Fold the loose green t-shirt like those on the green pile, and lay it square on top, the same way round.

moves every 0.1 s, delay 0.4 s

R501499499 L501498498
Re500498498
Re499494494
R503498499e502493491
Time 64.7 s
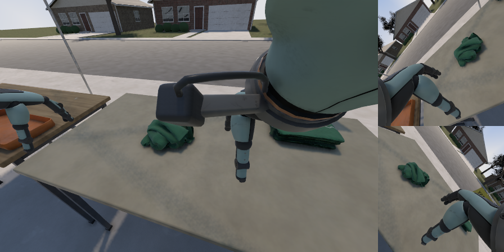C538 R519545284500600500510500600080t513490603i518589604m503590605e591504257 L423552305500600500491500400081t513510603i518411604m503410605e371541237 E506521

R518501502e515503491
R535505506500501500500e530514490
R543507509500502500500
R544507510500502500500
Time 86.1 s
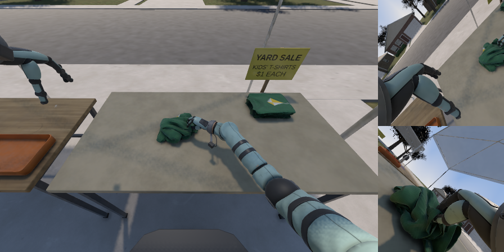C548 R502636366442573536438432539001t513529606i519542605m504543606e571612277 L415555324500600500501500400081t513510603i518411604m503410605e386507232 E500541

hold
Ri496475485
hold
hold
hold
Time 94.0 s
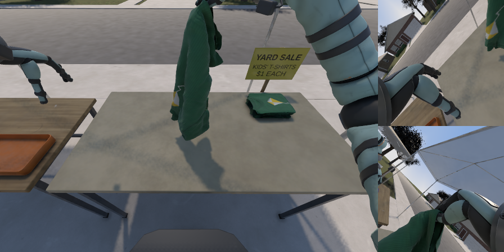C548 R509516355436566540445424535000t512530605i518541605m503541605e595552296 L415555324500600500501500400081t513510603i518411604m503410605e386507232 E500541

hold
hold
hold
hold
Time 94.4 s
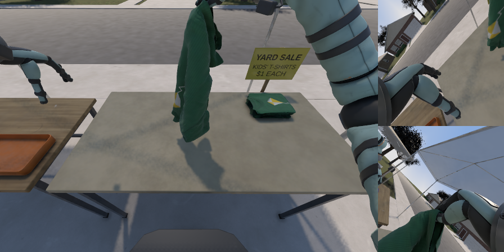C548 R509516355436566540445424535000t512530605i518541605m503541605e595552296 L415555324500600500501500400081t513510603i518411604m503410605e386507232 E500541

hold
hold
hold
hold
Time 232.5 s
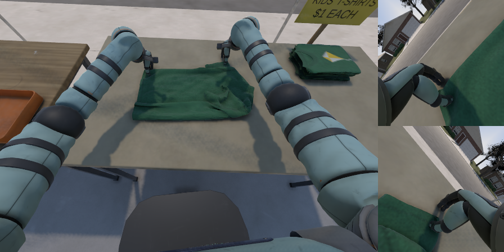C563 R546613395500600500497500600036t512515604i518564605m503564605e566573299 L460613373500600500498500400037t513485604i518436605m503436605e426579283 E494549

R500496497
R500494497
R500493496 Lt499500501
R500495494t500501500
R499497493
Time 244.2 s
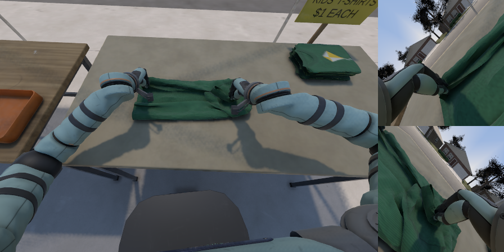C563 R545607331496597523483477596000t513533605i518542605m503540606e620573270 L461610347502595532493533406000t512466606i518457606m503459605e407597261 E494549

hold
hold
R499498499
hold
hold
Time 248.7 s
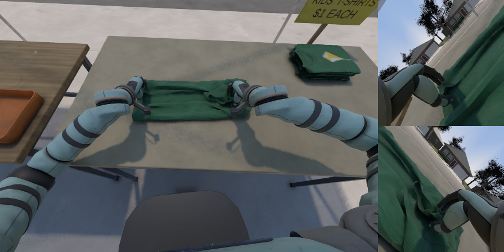C563 R545609332496597524483476595037t513514605i518565606m503564605e620574269 L459610338502592538494538408037t513486605i518436605m503436605e403601253 E494549

R499492486 L499491491
R500484485e503490501 L499485491
R502478488e505483502 L496481493500501500500
R514480496498497499500 L488481497497504501500
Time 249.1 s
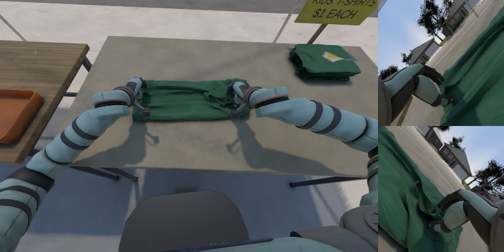C563 R545608330496597524483476595037t513515605i518564605m503564605e620574268 L459609336502592538494538408037t513486605i517436605m503436605e402601252 E494549

R527483502497494499500 L481482501494507502500
R532485504496492499500 L479483503493509502500
R533485504496492498500 L478483502492509501500
R533485504496492499500 L478483502492509502500
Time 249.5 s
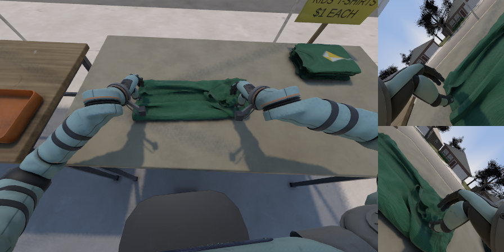C563 R546601325496597524482476595037t513515605i518564605m503564605e622569268 L458603333503593537492537408037t513486605i517436605m503436605e401600252 E494549

R533485504496492499500 L478484503492509502500
R533484505497493499500 L478484503492508502500
R532484505497493499500 L478483503493508502500
R533485505496492498500 L478483503493509501500
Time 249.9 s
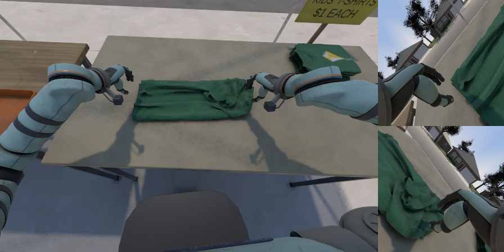C563 R560595327496598517470482594037t513515605i518564605m503564605e631551258 L448596334504596526479526406037t513486605i517436605m503436605e392589254 E494549

R531486504497493498500 L480485503493508501500
R518491502498496499500 L488490501496505501500
R505496499499498500500
hold
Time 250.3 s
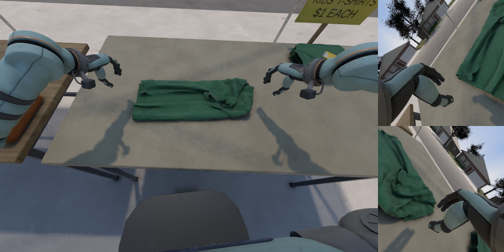C563 R575589329495599511459488591037t513515605i518564605m503564605e633533248 L439589335504599514465515407037t513486605i517436605m503436605e385578255 E494549

hold
hold
hold
hold
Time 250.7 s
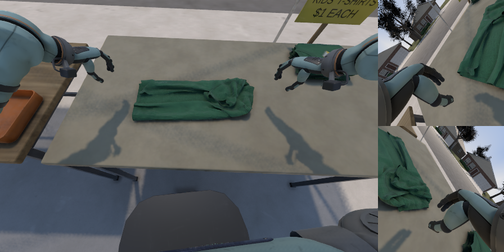C563 R582586330495600508454490588037t513515605i518564605m503564605e632527245 L434586336504600509459510409037t513486605i517436605m503436605e383573255 E494549

R500499498
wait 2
R500497498 L500497499e500496501
R500491498501500500500e502500500 L500491499e496481499
R500482498e503498499 L499481498e495466495
R501476497e505497499 L499474497501500500500e497460494
R501473497e505498500 L500473497e500461495
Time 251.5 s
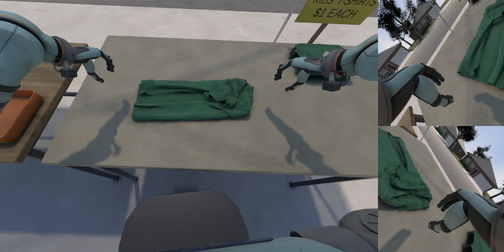C563 R582586330496600508454491588037t513515605i518564605m503564605e632527245 L435586336504600509460510409037t513486605i517436605m503436605e383573255 E494549

R500475498e504499501 L500476499e502464497
R500481500e503500503 L500481501e503469497
R500488501e502501504 L499488501499500500500e504475497
R499496501 L499497500e502486499
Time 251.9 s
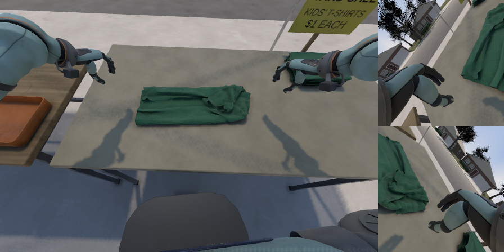C561 R581586334496599509454490588037t513515605i518564605m503564605e632532248 L434586340503599510460510409037t513486605i517436605m503436605e381568258 E494549

hold
R499500499499500500500
hold
hold
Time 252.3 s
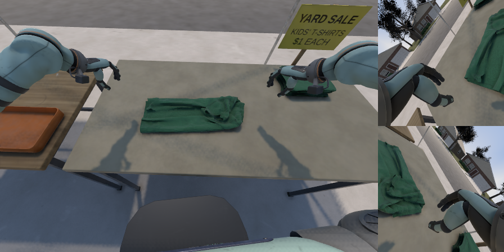C558 R581591341495599509454490588037t513515605i518564605m503564605e633543254 L433591346503600509460510409037t513486605i517436605m503436605e381565262 E494549

B500500501
B500499511
B500498527
B501496540
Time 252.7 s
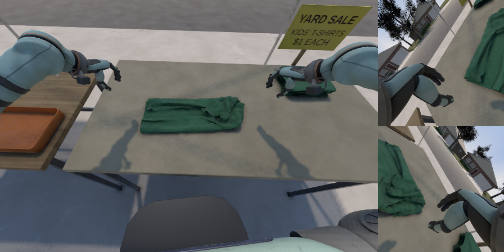C558 R580591340496600508454491588037t513515605i518564605m503564605e633543254 L433591346503600509460509409037t513486605i517436605m503436605e381563261 E494549

B501496542
B500497532
B500499515
hold
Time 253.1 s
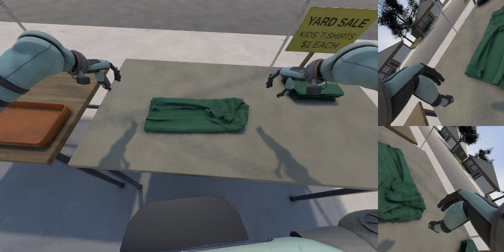C558 R580591340495600508454491588037t513515605i518564605m503564605e633543253 L433591346503600509460509409037t513486605i517436605m503436605e381563263 E494549

hold
hold
hold
R500502499 L500502499
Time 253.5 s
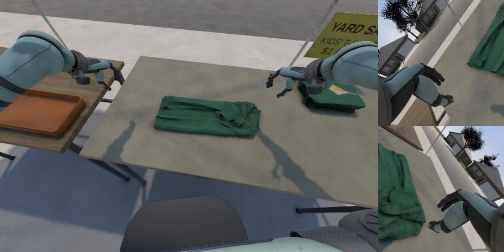C558 R580591340496600508454491588037t513515605i518564605m503564605e633542254 L433591346503600509460509409037t513486605i517436605m503436605e381563261 E494549

R500510499e500511503 L500510499e498507503
R500518499499500500500e499516504 L500519500499500500500e496513505
R499521500e499515504 L499521500e495517505
R500515501e499510502 L499515500e495514503
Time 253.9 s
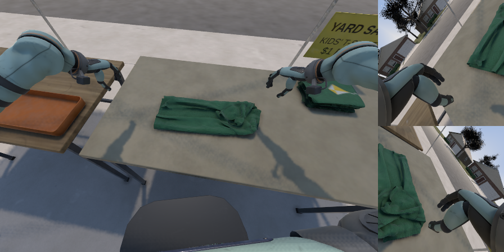C558 R580591340496600508454491588037t513515605i518564605m503564605e633543254 L433591346503600509460509409037t513486605i517436605m503436605e381563261 E494549

R500508498501500500500e499504500 L500507498501500500500e496508502
R500499496e499500499 L500498497e498501501
R500495496501500500500e500502500 Le500499500
hold
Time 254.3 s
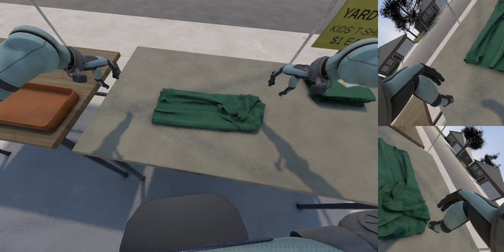C560 R581590336496600507454492588037t513515605i518564605m503564605e633538250 L434590341503600507460508409037t513486605i517436605m503436605e380559257 E494549

L500500499
hold
R495500501500499500500 L501500499500502500500
R478502504500495499500 L507502496501507500500
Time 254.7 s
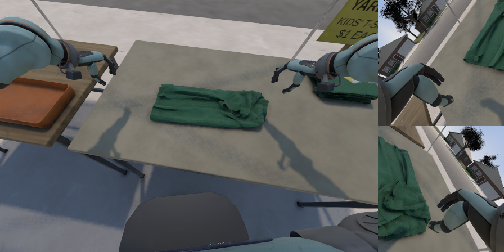C561 R581588333496600508454491588037t513515605i518564605m503564605e633534248 L434588339503600509460509409037t513486605i517436605m503436605e379557256 E494549

R462504507499492499500 L511504494500511500500
R456504509499491499500 L513506494500513500500
R455504510499491498500 L513506494500513500500
R455504509499491498500 L513505493500513500500
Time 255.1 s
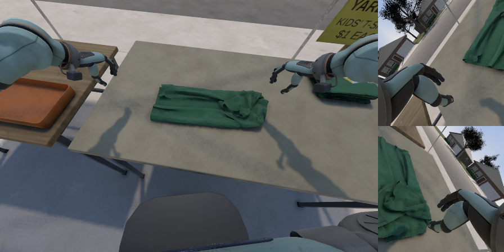C561 R579589334496600508453491588037t513515605i518564605m503564605e633536249 L435588339503600509457509410037t513486605i517436605m503436605e379557256 E494549

R456504508499491499500 L513505493500513500500
R456504508499491499500 L513505493500513500500
R456505508500491499500 L513505493499513500500
R456505509500491499500 L513505493499513500500
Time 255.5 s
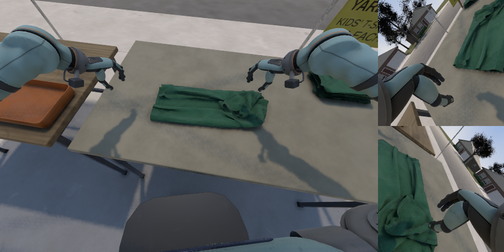C561 R560591338498600505441494580037t513515605i518564605m503564605e628553264 L441591336504600508441509420037t513486605i517436605m503436605e380560257 E494549

R457504509499491499500 L513505493500513500500
R457504508499492499500 L514505493500513500500
R456504508499492499500 L514505493500513500500
R457504509500491499500 L513505494500513500500
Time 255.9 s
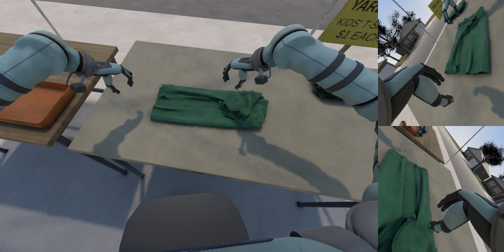C561 R540594342499600503430497571037t513515605i518564605m503564605e617562279 L447594334506600506426508434037t513486605i517436605m503436605e382563259 E494549

R457504509500491499500 L513505494500513500500
R457505508499491499500 L514505493500512500500
R457504508499491499500 L513505493499512500500
R457504509500491500500 L514505493499513500500
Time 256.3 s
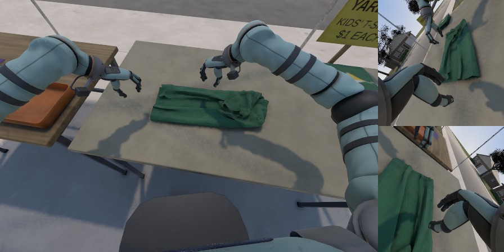C561 R521597347501600501421500561037t513515605i518564605m503564605e601566291 L453597331506600505414508450037t513486605i517436605m503436605e384566262 E494549

R457505509500492500500 L514505494500513500500
R457504509500492499500 L514505494500513500500
R462504508500492499500 L513505494500512500500
R474507505500494500500 L509507495500509500500
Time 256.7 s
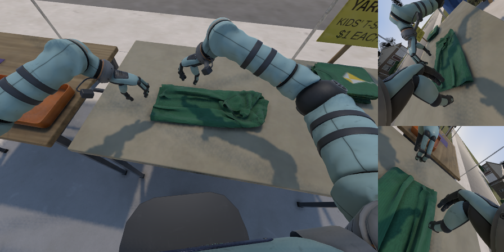C561 R501599351503600499413503549037t513515605i518564605m503564605e583567300 L459600329507600503406508468037t513486605i517436605m503436605e388569265 E494549

R486509503500496500500 L506508496500507500500
R491510502500496500500 L505508496500506500500
R491510502500496500500 L505508497500505500500
R491509502500496500500 L504508497500505501500
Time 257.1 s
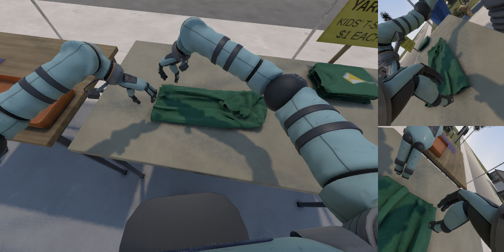C561 R483602354505600498408505538037t513515605i518564605m503564605e562566303 L465603326508600501401508486037t513486605i517436605m503436605e393571268 E494549

R490509502500496500500 L504508497500506501500
R490509502500496499500 L505508497500506500500
R492508501500497499500 L504507497500505500500
R496504500 L503503498
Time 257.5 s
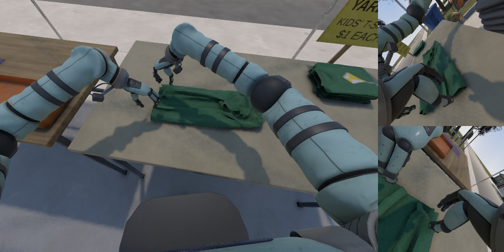C561 R478607356506600498405506532037t513515605i518564605m503564605e553567303 L466608325507600501400508495037t513486605i517436605m503436605e395574270 E494549

hold
hold
R502498498
L500499499
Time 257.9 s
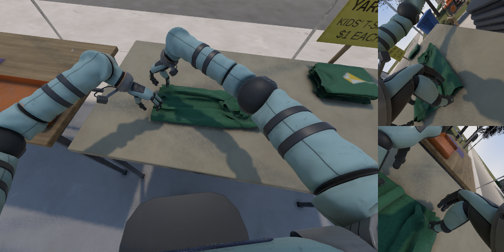C561 R474612357507600498404508527037t513515605i518564605m503564605e545567301 L468612325507600500400507503037t513486605i517436605m503436605e397576271 E494549

R501501498 L500501499
R501503499 L501503499
R500504499 L501504499
R500503498 L500504499
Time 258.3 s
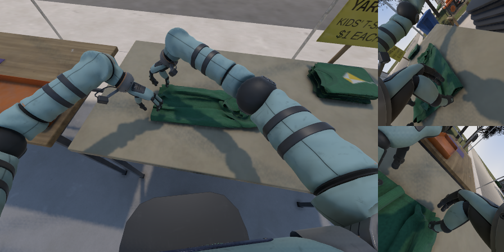C561 R474612357507600498404507527037t513515605i518564605m503564605e544567301 L468612325507600500400507503037t513486605i517436605m503436605e398576271 E494549

R501503498 L500504499
R501504498 L501504499
R500504498 L501504499
R500504498 L500504499
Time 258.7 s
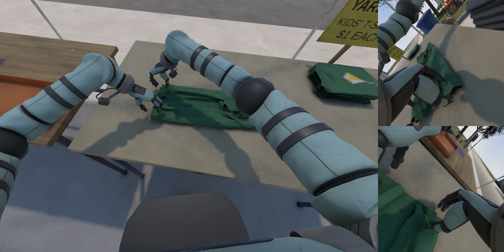C561 R474614358507600498404507527037t513515605i518564605m503564605e544568301 L468614325507600500400507503037t513486605i517436605m503436605e398577270 E494549

R501503498 L500504499
R501502498 L501503499
R502502499 L502501499
R502501499 L501501499
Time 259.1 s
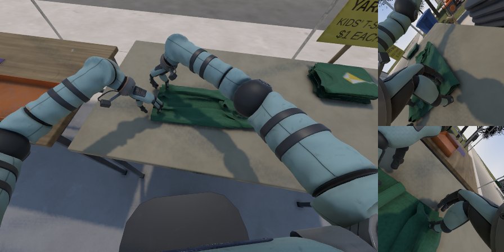C561 R473616358507600498404507527037t513515605i518564605m503564605e543569300 L468616325507600500400507503037t513486605i517436605m503436605e398579270 E494549

R501501498 L501501499
R501501498 L501501499
R501501498 L501501499
hold
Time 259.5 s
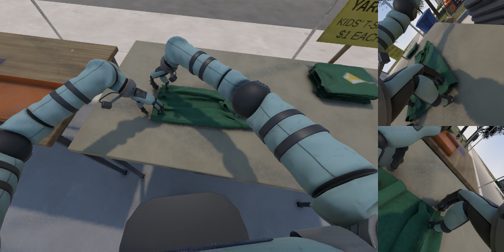C561 R473618358507600498404507527037t513515605i518564605m503564605e542569300 L468618325507600500400507503037t513486605i517436605m503436605e398580270 E494549

hold
hold
hold
L500499499
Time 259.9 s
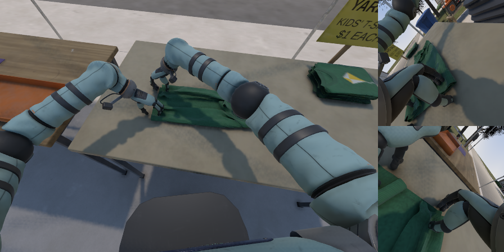C561 R473619358507600498404507527037t513514605i518564605m503564605e541570300 L468619325507600500400507503037t513486605i517436605m503436605e399580270 E494549

R502499498 L501500499
R502500498 L501501499
L501501499
L501502499
hold
R501501498 L500501500
Ri501500500
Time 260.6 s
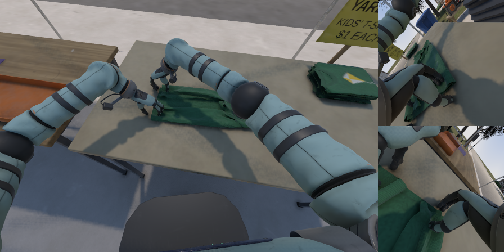C561 R473620358507600498404507527037t513514605i517564605m503564605e541570300 L468620325507600500400507503037t513486605i517436605m503436605e399581270 E494549

hold
L501501499
Li501500501
R502501498t500505500i500496500m500496500 Lt500495500i500504501m500505500
R503500498i500495500m500495500 L502501499i500505500
R504500498t500505500m500495500 L503501499i500507500m500505500
R505500498t500505500i500495500m500495500 L503500499t500495500i500507500m500505500
R505500498t500505500i500495500m500495500 L503500500t500495500i500506500m500505500
